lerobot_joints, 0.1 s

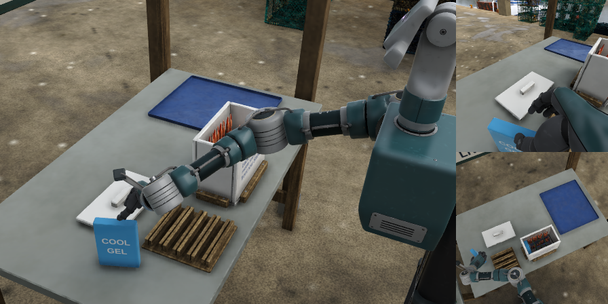R joints 71 -5 -89 63 26 -95 151, 662 115 195, 51 19 -84, 34 -94 -1, 46, tips 25 25 125, 21 79 125, 4 92 126, -13 91 122, -28 99 105. Torso joints 733. Base. Camera 77 880 1063, 31 -75 -58, -91 -41 4
{"j1.pos": 71.3, "j2.pos": -4.9, "j3.pos": -89.3, "j4.pos": 62.8, "j5.pos": 26.1, "j6.pos": -95.0, "j7.pos": 150.8, "grip.pos": 48, "thumb_x.pos": 24.9, "thumb_y.pos": 24.6, "thumb_z.pos": 124.7, "index_x.pos": 20.9, "index_y.pos": 79.2, "index_z.pos": 125.4, "middle_x.pos": 4.0, "middle_y.pos": 91.9, "middle_z.pos": 125.5, "ring_x.pos": -12.5, "ring_y.pos": 91.0, "ring_z.pos": 121.9, "little_x.pos": -28.2, "little_y.pos": 98.9, "little_z.pos": 105.3, "t1.pos": 733.0, "forward.pos": 0.0, "left.pos": 0.0, "turn_left.pos": 0.0}

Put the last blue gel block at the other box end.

{"j1.pos": 71.0, "j2.pos": -5.4, "j3.pos": -89.5, "j4.pos": 62.2, "j5.pos": 25.9, "j6.pos": -94.7, "j7.pos": 151.0, "grip.pos": 48, "thumb_x.pos": 24.6, "thumb_y.pos": 24.3, "thumb_z.pos": 125.1, "index_x.pos": 21.0, "index_y.pos": 79.3, "index_z.pos": 125.4, "middle_x.pos": 4.0, "middle_y.pos": 92.5, "middle_z.pos": 125.5, "ring_x.pos": -12.5, "ring_y.pos": 91.2, "ring_z.pos": 121.9, "little_x.pos": -28.2, "little_y.pos": 99.1, "little_z.pos": 105.3, "t1.pos": 733.0, "forward.pos": 0.0, "left.pos": 0.0, "turn_left.pos": 0.0}
